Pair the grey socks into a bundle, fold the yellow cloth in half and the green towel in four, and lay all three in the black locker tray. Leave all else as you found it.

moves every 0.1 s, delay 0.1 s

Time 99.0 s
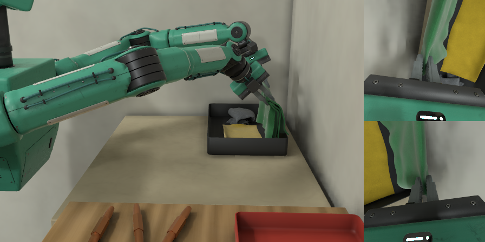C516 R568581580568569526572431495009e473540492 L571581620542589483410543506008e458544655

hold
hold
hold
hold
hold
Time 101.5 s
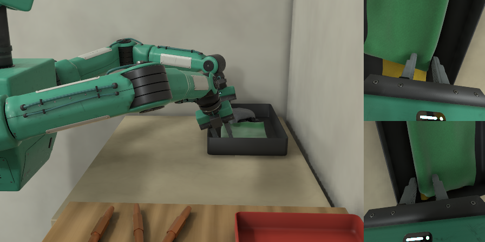C516 R533614582535589528594466493032e477548482 L536614623520597484402521507032e442554672

R497455493501500505500 L499449492501500509500e516478484
R496456487501500507503 L500450487501500511504e522478478
R494461479500500509500 L502453480501500513500e527477471
R492465473500500509500 L504456475501500512504e530479467
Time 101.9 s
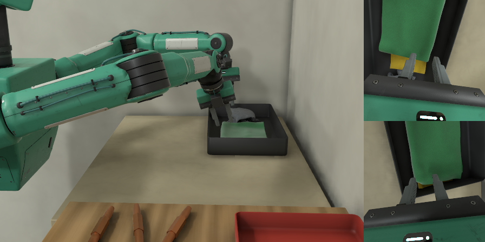C516 R532596578528592529596474492032e476541479 L536594620506599486401507507036e446546667

R490471467501500509500 L505459469501500508500e526480468
R489475463501500508504 L504464467500500504500e520482472
R489478461500500507500 L503471472
R488479461500500506500 L502480480
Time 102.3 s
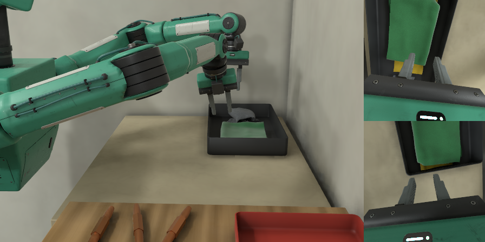C516 R528584565516594530599485492036e475537468 L539578607496599486400497507038e456537655

R488480461 L501490490
R489480461500500501503
R491484468
R493489478
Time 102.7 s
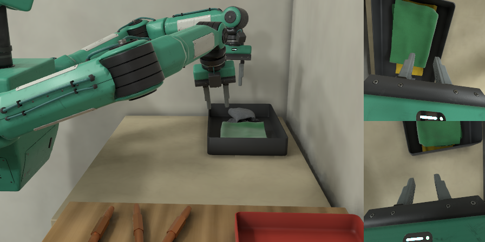C516 R523576549513594530599489492039e473533452 L539574604496599486400497507038e458535651

R495494489
L499499500
hold
hold
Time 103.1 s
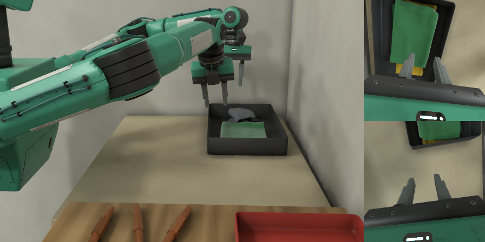C516 R522574545513595530599489492039e472532447 L539574604496599486400497507038e458535651

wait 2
R499499498 L498498498
hold
L499498498
hold
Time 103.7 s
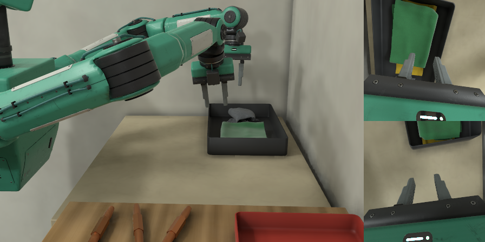C516 R522574545512595530599489492039e472532447 L539574604496599486400497507038e458535651

hold
hold
hold
R499499499
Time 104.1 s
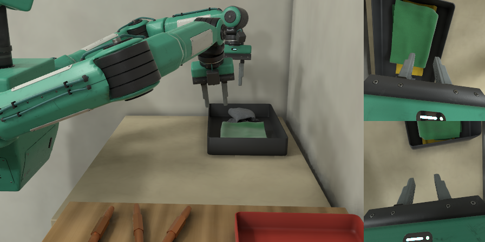C516 R522574545512595530599489492039e472532447 L539574603496599486400497507038e458535651

hold
hold
hold
